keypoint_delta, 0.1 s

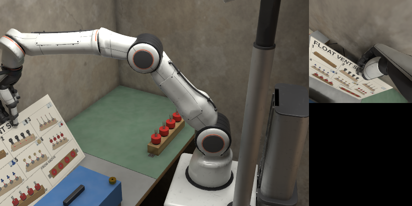R -505 698 1107, 24 96 -12, -88 26 40, 0, tips 21 58 176, 33 77 178, 9 77 178, -14 57 88, -30 57 79. Base. Camera 959, 0 49 87, 100 1 0

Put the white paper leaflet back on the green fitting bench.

R513492493501500501501500501t501514495i498493498m500494497r500501496l500501497 B500500500
